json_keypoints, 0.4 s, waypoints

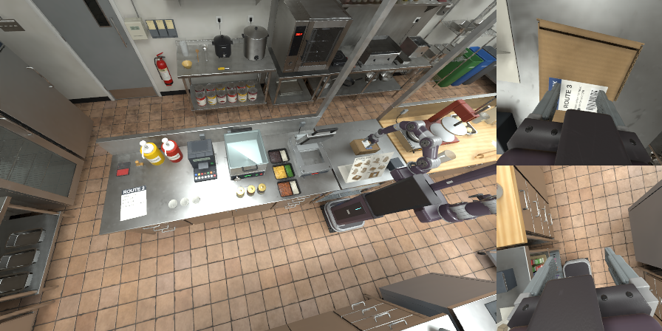R 392 -168 354, 42 1 -91, 0 -100 -1, 94. L 55 616 99, 0 1 -100, 2 100 1, 70. Base. Camera -1502 -84 1540, 14 42 -90, 98 -20 6
{"right": {"points": [341.8, -168.7, 463.2, 391.9, -111.1, 354.5, 391.6, -225.1, 353.7]}, "left": {"points": [55.1, 614.6, 219.3, 55.6, 661.1, 99.9, 53.9, 571.3, 98.7]}, "base": [0.0, 0.0, 0.000]}

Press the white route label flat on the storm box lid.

{"right": {"points": [341.4, -168.4, 463.3, 391.3, -111.0, 354.4, 390.9, -225.0, 353.8]}, "left": {"points": [59.6, 615.4, 242.1, 60.6, 661.3, 122.4, 58.9, 571.5, 121.7]}, "base": [-0.2, 0.0, 0.000]}
